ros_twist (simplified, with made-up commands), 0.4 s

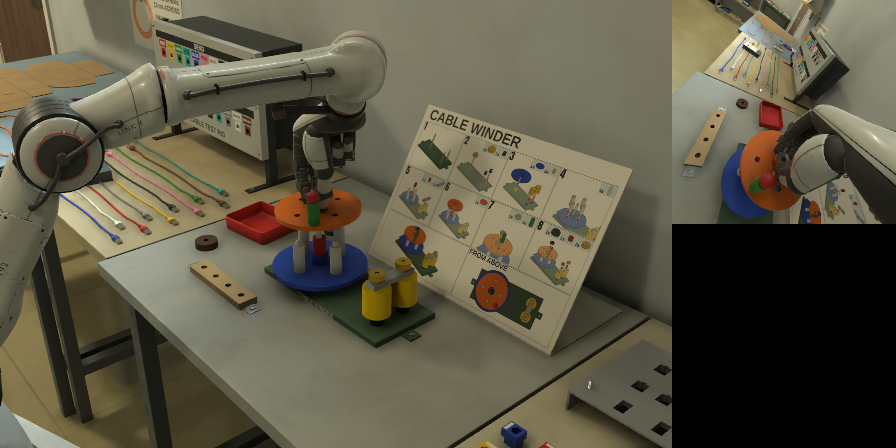R 625 -219 164, 0 1 -100, 64 77 1, 18, tips 21 49 176, 34 88 178, 8 89 177, -14 60 79, -31 60 72. Base. Camera -357 -873 700, 76 48 -45, 52 -85 -2

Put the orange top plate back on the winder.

twist: {linear: {x: -0.001, y: 0.000, z: -0.012}, angular: {x: -0.02, y: 0.02, z: -0.08}}
gripper: {position: 0.003}
thumb: {thumb_x: 0.000, thumb_y: -0.002, thumb_z: 0.001}
index: {index_x: -0.001, index_y: -0.003, index_z: -0.003}
middle: {middle_x: 0.000, middle_y: 0.000, middle_z: 0.000}
ring: {ring_x: 0.000, ring_y: 0.000, ring_z: 0.000}
little: {little_x: 0.000, little_y: 0.000, little_z: 0.000}
cmd_vel: {linear: {x: 0.000, y: 0.000}, angular: {z: 0.000}}
